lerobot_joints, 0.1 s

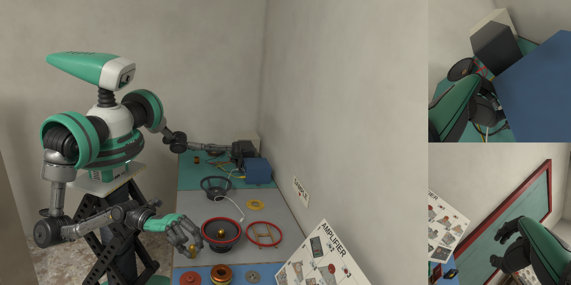R joints -3 21 9 126 6 -37 8, 534 -321 345, 75 -17 -63, 65 7 76, 29, tips 15 25 124, 23 68 125, 6 69 126, -10 40 66, -21 39 59. L joints 11 37 18 60 -11 -75 91, 338 711 50, 7 12 -99, 38 -92 -8, 7, tips 15 -32 125, 23 -56 125, 2 -53 126, -10 -41 61, -21 -40 55. Torso joints 385. Base. Camera 800 -840 886, -35 85 -38, 92 39 2
{"right_j1.pos": -2.6, "right_j2.pos": 21.5, "right_j3.pos": 8.6, "right_j4.pos": 125.8, "right_j5.pos": 5.6, "right_j6.pos": -37.2, "right_j7.pos": 7.9, "right_grip.pos": 30, "right_thumb_x.pos": 14.6, "right_thumb_y.pos": 25.0, "right_thumb_z.pos": 124.4, "right_index_x.pos": 23.3, "right_index_y.pos": 68.4, "right_index_z.pos": 125.4, "right_middle_x.pos": 6.0, "right_middle_y.pos": 69.2, "right_middle_z.pos": 125.6, "right_ring_x.pos": -9.7, "right_ring_y.pos": 40.2, "right_ring_z.pos": 65.8, "right_little_x.pos": -21.4, "right_little_y.pos": 39.0, "right_little_z.pos": 59.4, "left_j1.pos": 11.0, "left_j2.pos": 37.0, "left_j3.pos": 18.1, "left_j4.pos": 59.6, "left_j5.pos": -11.0, "left_j6.pos": -75.1, "left_j7.pos": 90.6, "left_grip.pos": 7, "left_thumb_x.pos": 15.3, "left_thumb_y.pos": -32.5, "left_thumb_z.pos": 124.9, "left_index_x.pos": 23.3, "left_index_y.pos": -55.7, "left_index_z.pos": 125.2, "left_middle_x.pos": 2.5, "left_middle_y.pos": -53.5, "left_middle_z.pos": 125.6, "left_ring_x.pos": -10.0, "left_ring_y.pos": -41.2, "left_ring_z.pos": 60.5, "left_little_x.pos": -21.3, "left_little_y.pos": -39.8, "left_little_z.pos": 54.9, "t1.pos": 384.9, "forward.pos": 0.0, "left.pos": 0.0, "turn_left.pos": 0.0}

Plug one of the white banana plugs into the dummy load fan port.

{"right_j1.pos": -2.5, "right_j2.pos": 21.5, "right_j3.pos": 8.5, "right_j4.pos": 125.7, "right_j5.pos": 5.5, "right_j6.pos": -37.2, "right_j7.pos": 7.9, "right_grip.pos": 30, "right_thumb_x.pos": 14.7, "right_thumb_y.pos": 24.7, "right_thumb_z.pos": 124.5, "right_index_x.pos": 23.3, "right_index_y.pos": 68.6, "right_index_z.pos": 125.5, "right_middle_x.pos": 6.0, "right_middle_y.pos": 69.3, "right_middle_z.pos": 125.7, "right_ring_x.pos": -9.7, "right_ring_y.pos": 40.2, "right_ring_z.pos": 65.8, "right_little_x.pos": -21.3, "right_little_y.pos": 39.0, "right_little_z.pos": 59.5, "left_j1.pos": 12.1, "left_j2.pos": 37.0, "left_j3.pos": 17.6, "left_j4.pos": 58.5, "left_j5.pos": -11.4, "left_j6.pos": -75.0, "left_j7.pos": 90.7, "left_grip.pos": 0, "left_thumb_x.pos": 23.6, "left_thumb_y.pos": -87.2, "left_thumb_z.pos": 85.9, "left_index_x.pos": 17.5, "left_index_y.pos": -27.0, "left_index_z.pos": 108.3, "left_middle_x.pos": 3.5, "left_middle_y.pos": -25.2, "left_middle_z.pos": 105.2, "left_ring_x.pos": -10.0, "left_ring_y.pos": -42.2, "left_ring_z.pos": 58.4, "left_little_x.pos": -20.9, "left_little_y.pos": -40.5, "left_little_z.pos": 53.4, "t1.pos": 384.9, "forward.pos": -0.1, "left.pos": 0.0, "turn_left.pos": 0.0}
